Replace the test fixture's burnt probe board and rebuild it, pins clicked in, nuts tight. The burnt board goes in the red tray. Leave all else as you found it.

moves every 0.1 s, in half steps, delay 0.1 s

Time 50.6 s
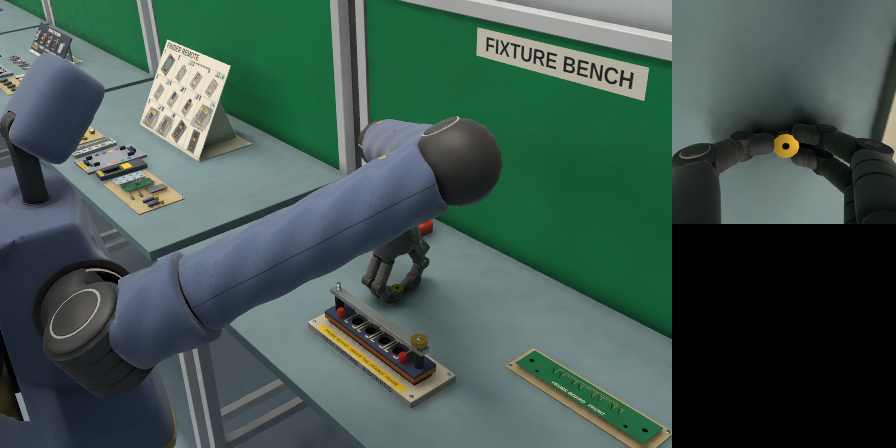C529 R522733585500600500420500440017t500479658i515518659m485519660e535609484

hold
Rt500504499i500497499m500497499
Rt500501500i500499500m500499500
Rt500499500i500501501m500501500
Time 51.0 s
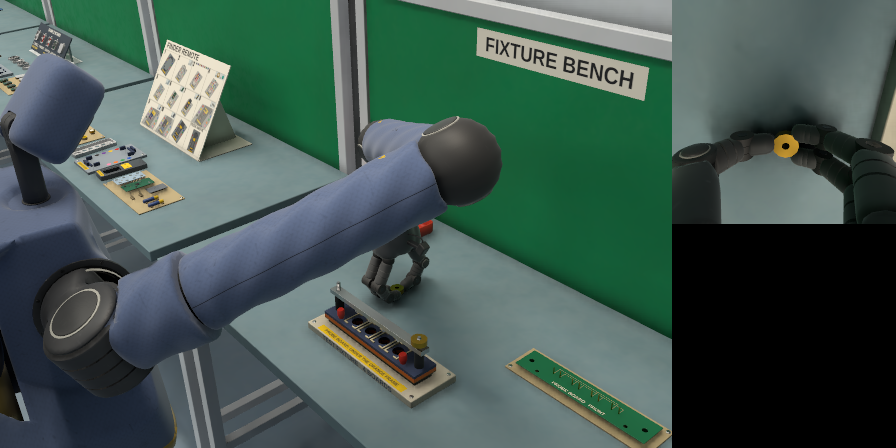C529 R522733585500600500420500440018t500478659i515518659m485519660e535609484

Rt500497500i500503500m500503500
Rt500496499i500504499m500504499
Rt500494500i500507500m500507500
Rt500493500i500508500m500508500
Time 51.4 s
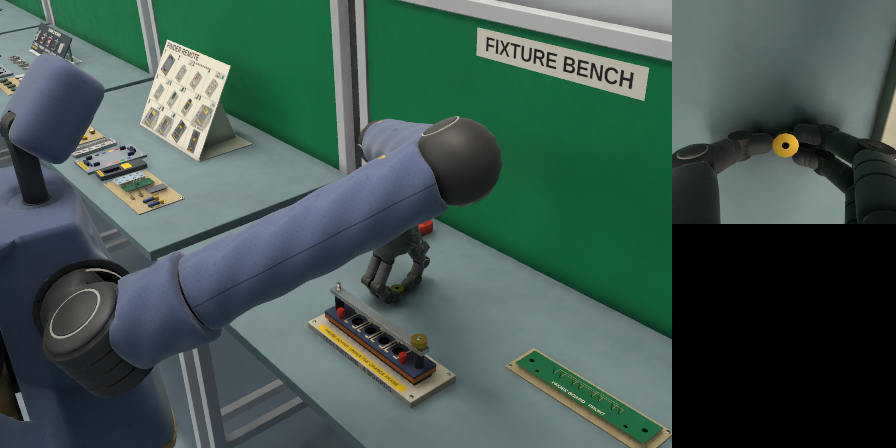C529 R522733585500600500420500440024t500475658i515521659m485522660e535609484

Rt500496501i500506501
Rt500498500m500504500
Rm500503500
R498494501m500501500
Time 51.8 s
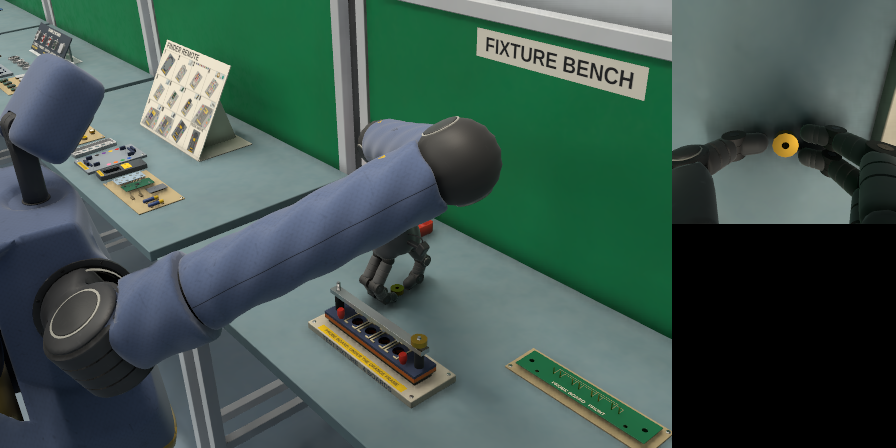C529 R522733585500600500420500440036t500470659i515528660m485529660e535609484

R498482501
R497466500500506500500m500499500
R497446500500518500500
R498436497500530500500e489472486
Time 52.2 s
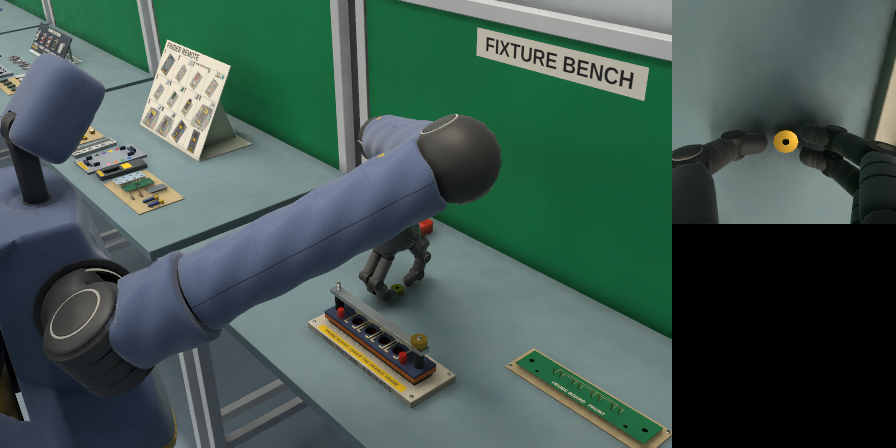C529 R522728585500600500418500443037t500470658i515528660m485529660e534606482

R498434494500546500500e475448487
R499438488499558498500e475448484
R498442484499566498500e486470475
R499448478500570500500e487472470
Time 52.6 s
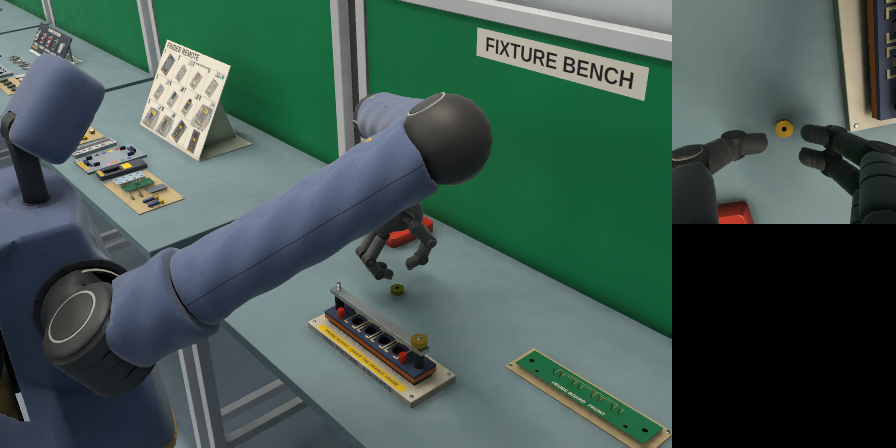C529 R523716583500600500405500470036t500470658i515528660m485529660e530598479

R501456474500572500500e480464470
R499458468500574500500e486474465
R498464464500578500500e499494458
R500470457500580500500e489480456
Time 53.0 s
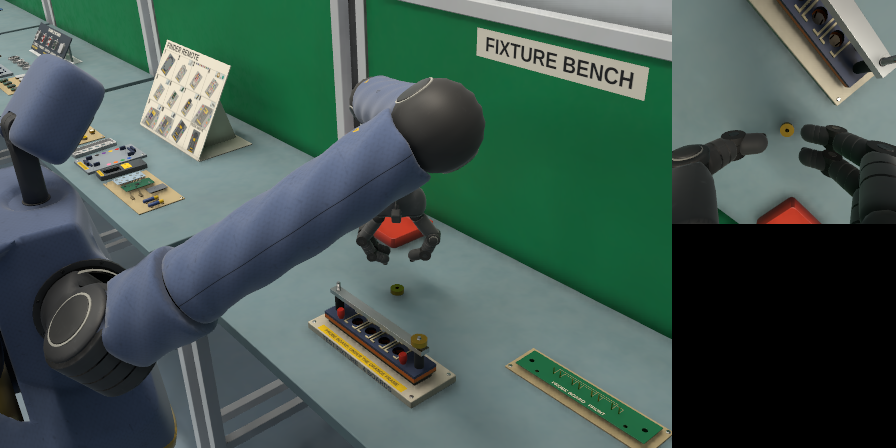C529 R523706578501600500403501524036t500470658i515528660m485529660e526591472

R503476450498580501500e484476452
R499480446498582501500e493494445
R499488443500582500500e504512439
R502494433500582500500e491492434
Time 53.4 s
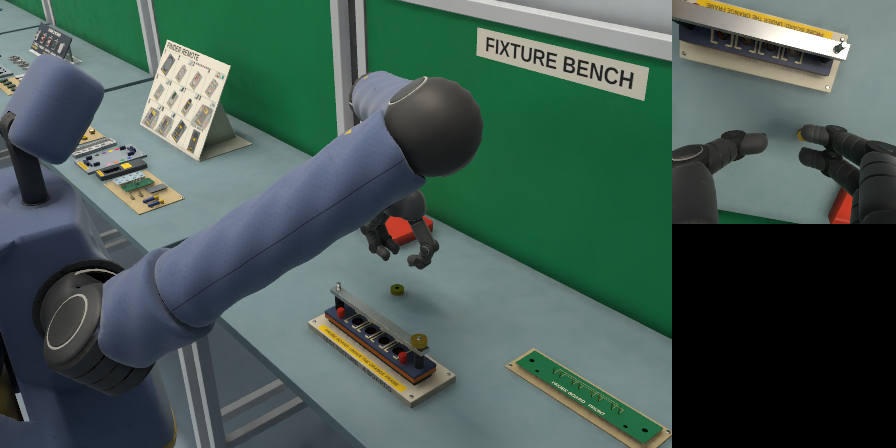C529 R523701567500600500434500575036t500470658i515528660m485529660e524588461

R503496418500582500500e484490419
R502496403500580500500e489508406
R502498393500578500500e494528392
R504500389498578501500e493534388
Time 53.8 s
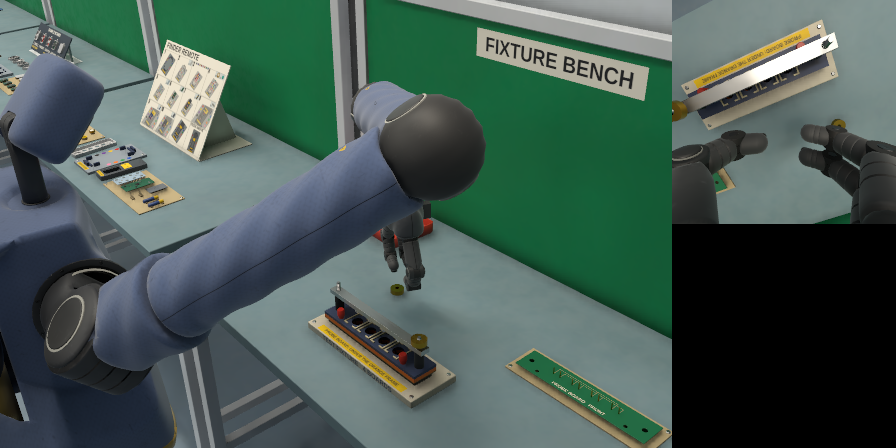C529 R524701550501600501489500599036t500470658i515528660m485529660e522587443

R504500389498574501500e487536387
R504498392498572501500e475524394
R502498400497568500500e463506405
R501498419497564500500e468508424
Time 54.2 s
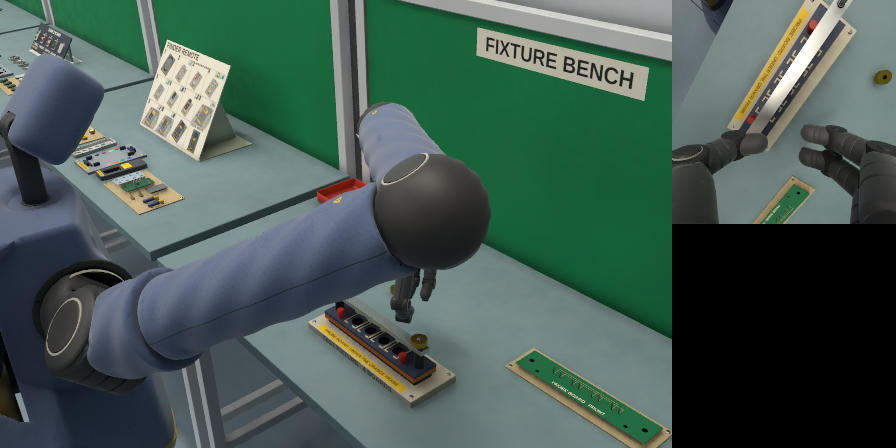C529 R526701523500600501549499587036t500470658i515528660m485529660e516594414

R500498447497560500500e483514448
R500498470498548501500e493514470
R500498490498524501500
R499498498
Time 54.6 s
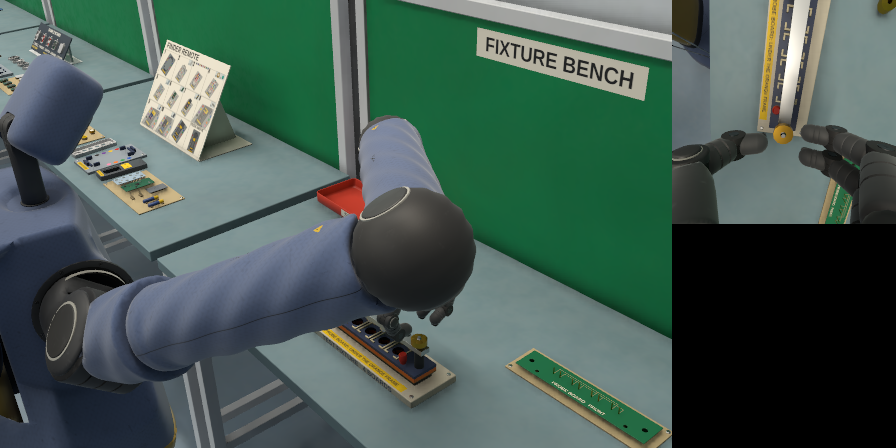C529 R526702513500600501577500563036t500470658i515528660m485529660e513595406

R498496501499500498500
hold
hold
R496506501500502500500
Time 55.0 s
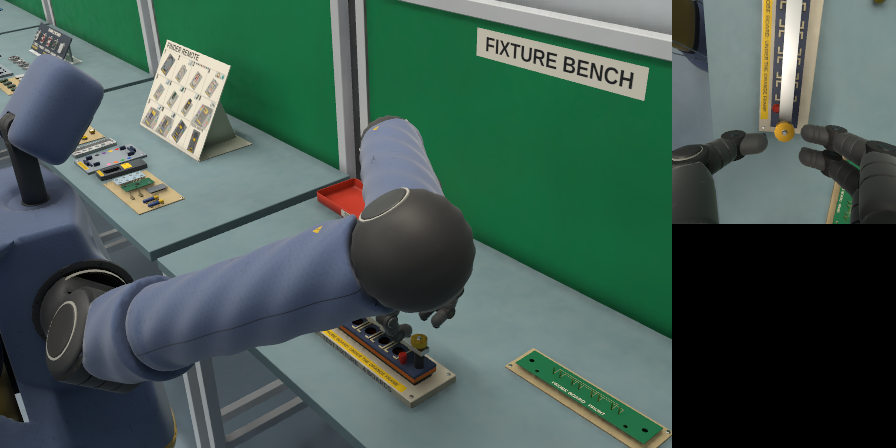C529 R526702512500600500579500561036t500470658i515528660m485529660e513595406

R497516500500506500500t500502500i500498500m500499500
R497526500500508500500t500503500i500497500m500497500
R497530500500508500500i500499500m500499500
R497526500500506500500t500504498i500497499m500497499
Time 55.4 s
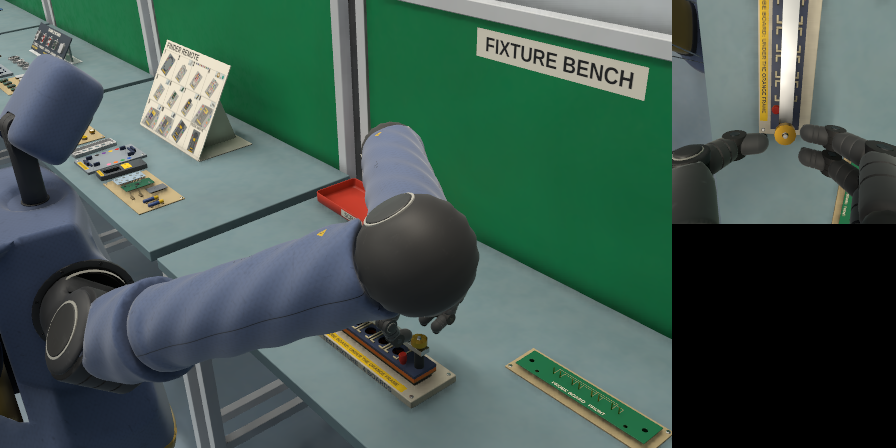C529 R526706512500600500582500557033t500472658i515526660m485527660e515598407

R496518501500506500500t500500499i500499500m500499500
R497508502t500502499i500497499m500497499
Rt500499501i500500501m500500501
Rt500503500i500498500m500498500
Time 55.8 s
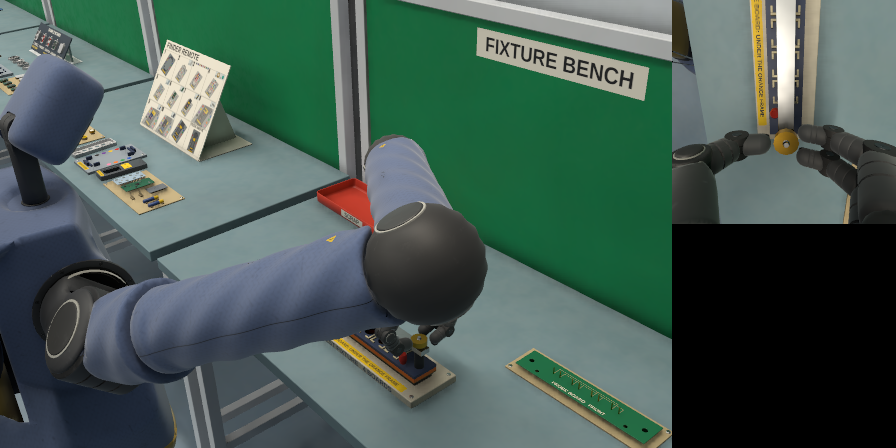C529 R526710512500600500584500554029t500474657i515524659m485525659e516600407

Rt500499501i500501501m500500501
Rt500503501i500496500m500497500
Rt500504501i500495501m500496501
Ri500495500m500495500
Rt500499500i500495500m500495500
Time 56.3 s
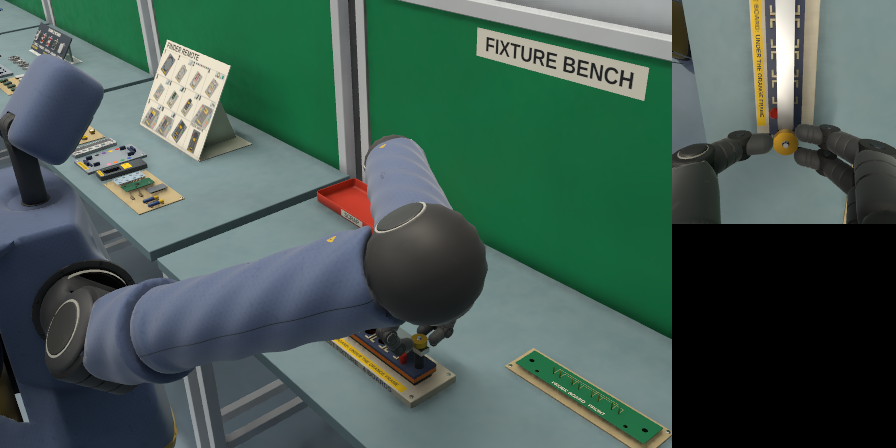C529 R526710512500600500584500555022t500477659i515521661m485522660e516600407

Rt500501499i500498499m500499499
Rt500506496i500494497m500496497
Rt500512494i500491495m500492496
Rt500512494i500490495m500491496
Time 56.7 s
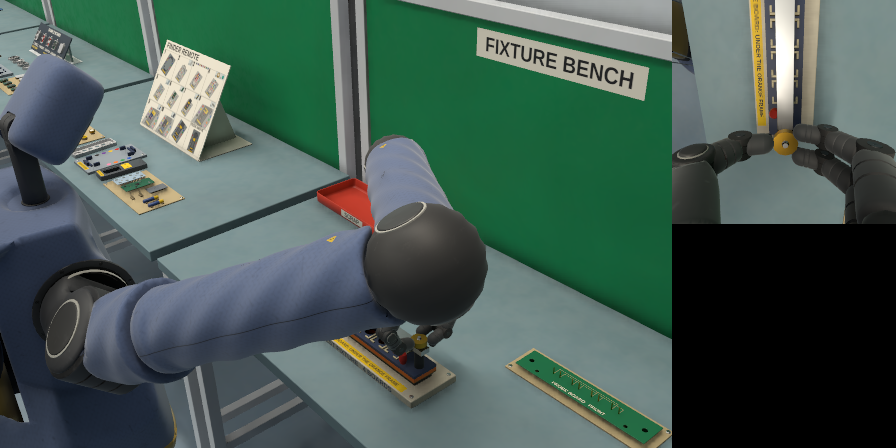C529 R526710512500600500584500554020t500477658i515519660m485520659e516600407

R497496500500496500500t500512494i500489495m500490496
R498496501500474500500e498498497
R498496501500450500500
R499496498499426498500e498498497
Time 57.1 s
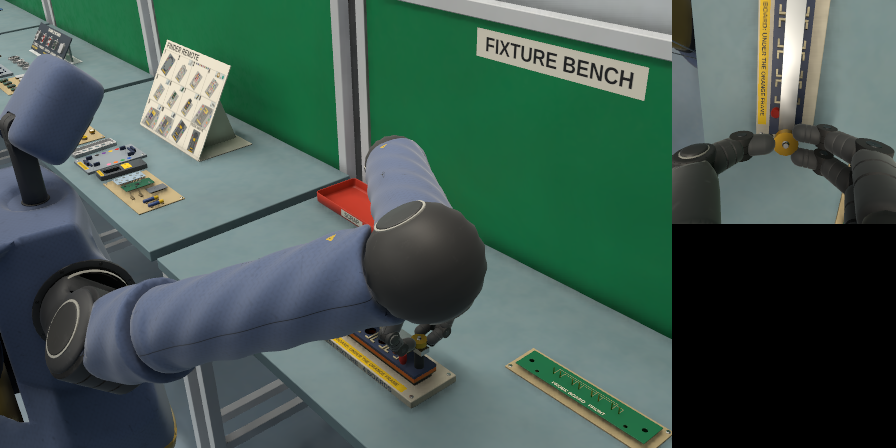C529 R526710512500600500572500569018t500478658i515519660m485519659e516599407

R499496498500412500500
R498496501500404500500e498498497
R500496500500404500500
R498496501499402498500e496494498
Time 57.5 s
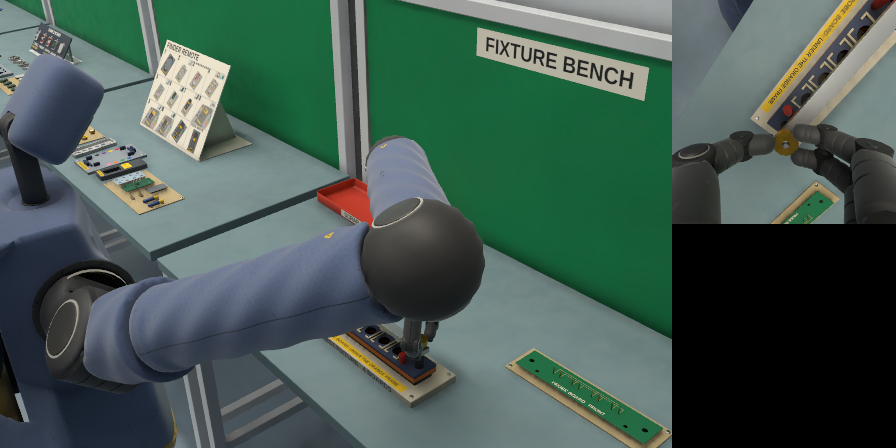C529 R526710512500600500512500599018t500479658i515519660m485519659e515598407

R498496501500402500500
R498496501500404500500e496498498
R498496501500404500500
R498496501499404498500e497496500
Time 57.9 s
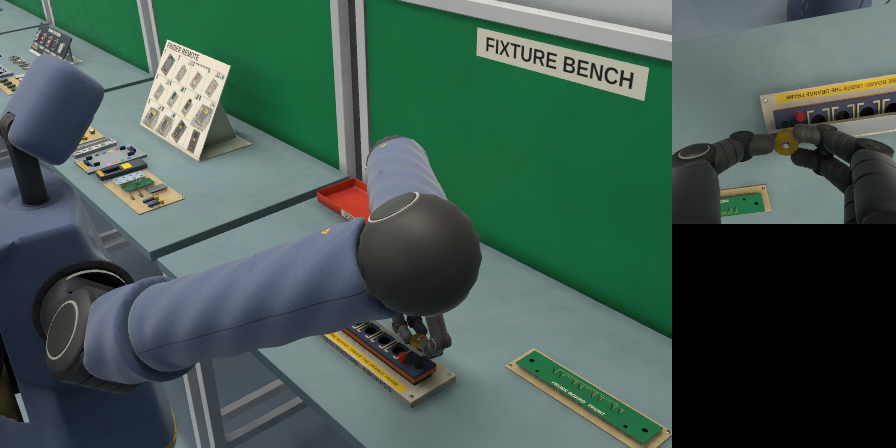C529 R527710512500600500451500587018t500479658i515518660m485519659e514597407

R498496501499404498500
R498496501500402500500e497494500
R498498501500402500500
R498496501500404500500e497496500
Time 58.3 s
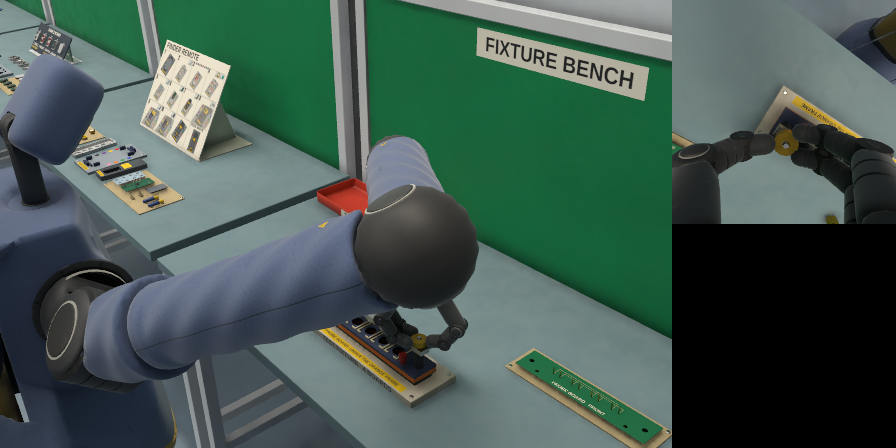C529 R527710512500600500405500532018t500479657i515518660m485519659e514595408

R498496501500404500500
R498498501499404498500e497496500
R497498500499402498500
R496496501500404500500e497496500
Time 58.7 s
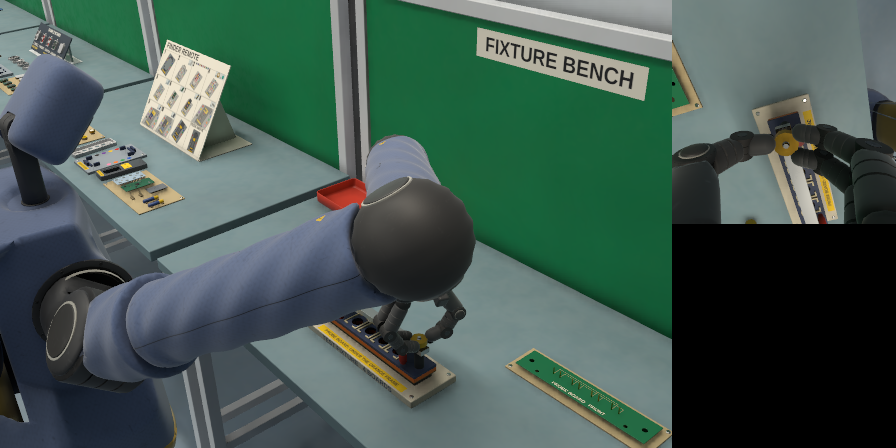C529 R527710512500600500411500454018t500479657i515518660m485519659e513593409

R497498500500404500500
R497498500500402500500e496496498
R497496500500404500500
R496496501500404500500e496496498
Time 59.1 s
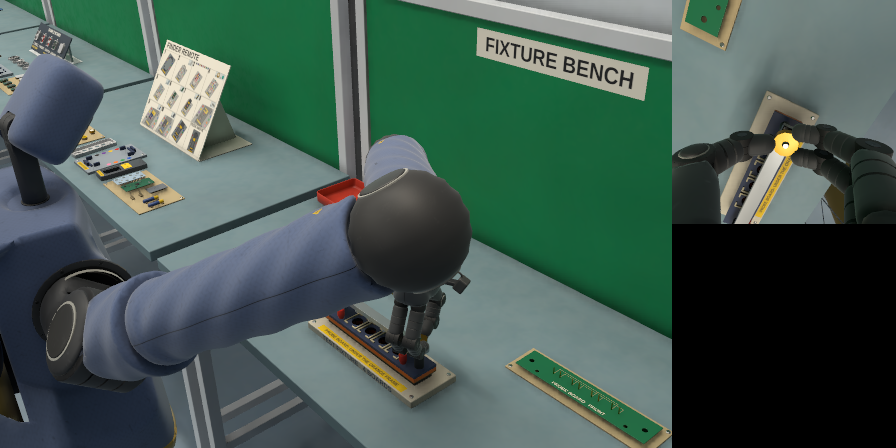C529 R527710513500600500456499410017t500479657i515518660m485519659e512592410

R497498500500404500500
R497498500500402500500e496496498
R497498500500402500500
R496498498500404500500e496498495
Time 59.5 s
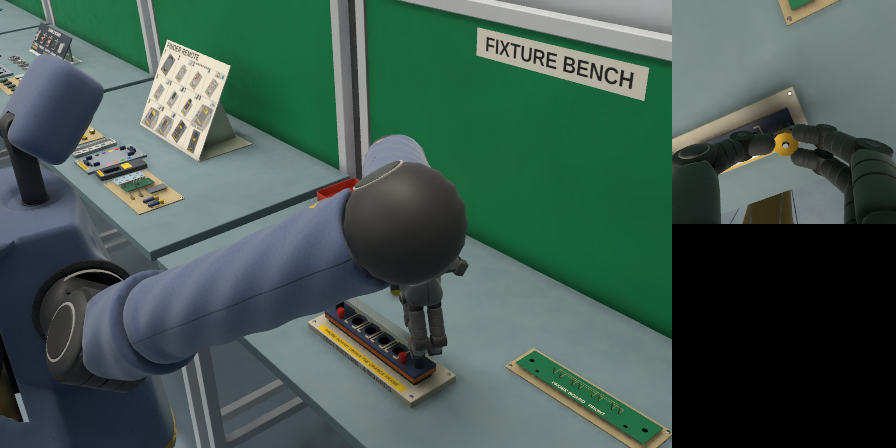C529 R526710513500600500535500406017t500479657i515518660m485519659e511590410

R496498498500404500500
R497498500500404500500e495496496
R497498500500404500500
R497496500500410500500e506512491
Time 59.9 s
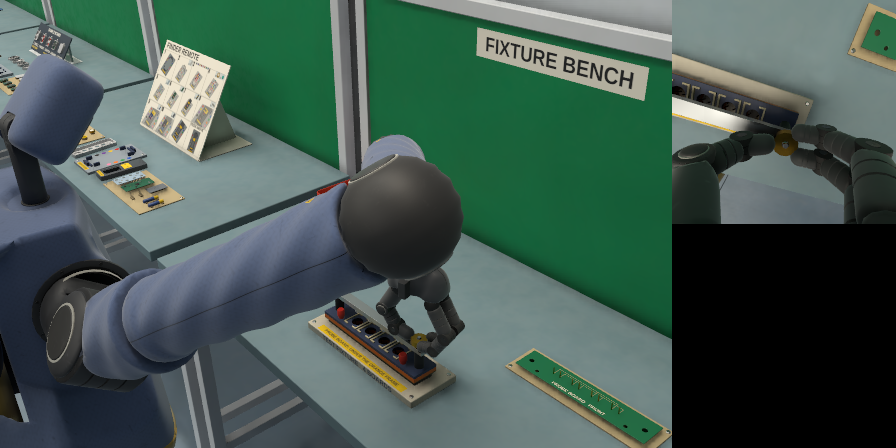C529 R526710512500600500588500452017t500478657i515518659m485519659e510588411

R497498500500424500500e515530486
R497498500500446500500
R497498500500474500500
hold
